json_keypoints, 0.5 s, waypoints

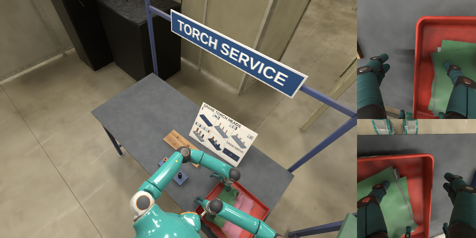R 285 30 890, 0 21 -98, 1 98 21, 114, tips 0 -66 146, 12 65 147, -12 66 147. L 478 58 888, -1 20 -98, -1 -98 -20, 115, tips 0 67 145, 12 -66 147, -12 -65 147. Base. Camera 5 -29 2166, 41 41 -82, 70 -71 0
{"right": {"points": [284.4, 4.8, 1007.8, 284.3, -35.5, 876.3, 285.1, 95.8, 904.6], "thumb": [0.0, -66.0, 145.7], "index": [11.5, 65.0, 147.1], "middle": [-11.5, 65.7, 146.8]}, "left": {"points": [479.2, 34.7, 1005.3, 477.2, -7.7, 874.3, 478.5, 124.6, 901.0], "thumb": [0.0, 66.6, 145.5], "index": [11.5, -65.7, 146.9], "middle": [-11.5, -65.4, 146.7]}, "base": [0.0, 0.0, 0.000]}

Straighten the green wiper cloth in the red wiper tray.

{"right": {"points": [293.1, 12.8, 1007.8, 293.0, -27.7, 876.1, 293.9, 104.4, 904.9], "thumb": [0.0, -66.9, 145.7]}, "left": {"points": [489.2, 30.6, 1005.1, 487.3, -11.8, 874.0, 488.6, 120.8, 900.9], "thumb": [0.0, 66.3, 145.4], "middle": [-11.5, -65.6, 146.7]}}
